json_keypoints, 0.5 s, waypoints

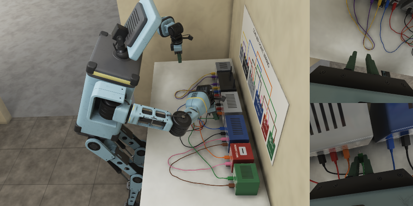R 576 15 827, 34 -1 -94, -1 -100 1, 14. L 376 350 1023, 8 0 -100, 0 -100 0, 28. Base. Camera 391 -1251 2042, -10 75 -65, 99 5 -9
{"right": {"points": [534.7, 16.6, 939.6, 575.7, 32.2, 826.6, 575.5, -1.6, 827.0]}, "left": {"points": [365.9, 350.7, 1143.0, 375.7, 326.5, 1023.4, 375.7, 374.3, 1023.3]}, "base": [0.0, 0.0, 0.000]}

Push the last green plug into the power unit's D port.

{"right": {"points": [549.4, 16.7, 939.7, 590.0, 25.1, 826.7, 590.2, 5.1, 827.0]}, "left": {"points": [364.4, 351.1, 1142.8, 375.6, 326.6, 1023.4, 375.8, 374.4, 1023.2]}, "base": [0.0, 0.1, 0.000]}
